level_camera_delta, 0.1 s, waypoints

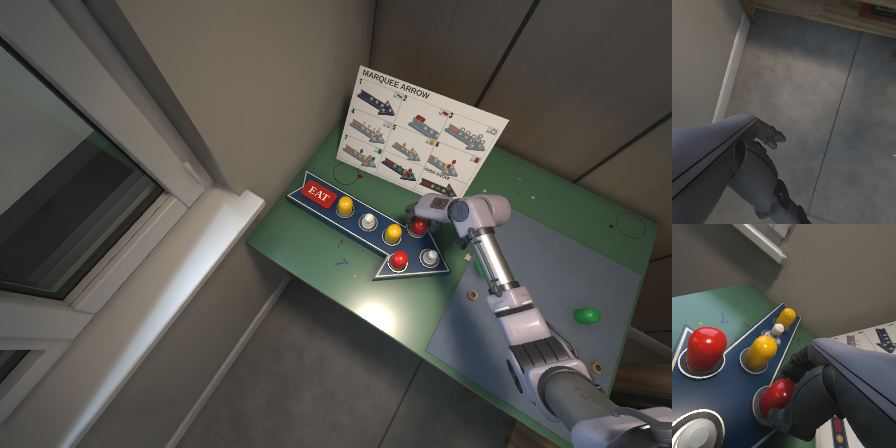R 237 842 325, 0 100 0, -84 0 54, 32, tips 15 23 124, 23 70 125, 5 70 125, -12 43 55, -28 40 51. L -159 1074 -440, 30 61 -73, 20 -79 -58, 96, tips 15 12 123, 26 -105 124, 5 -106 125, -16 -106 122, -40 -102 103. Base. Camera 1733, 0 93 36, 100 0 0

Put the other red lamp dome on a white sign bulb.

R504515493500499500486t504532489i499482495m500483494r500500500l500500500 L500500500500500500500t500500500i500500500m500500500 B500500500
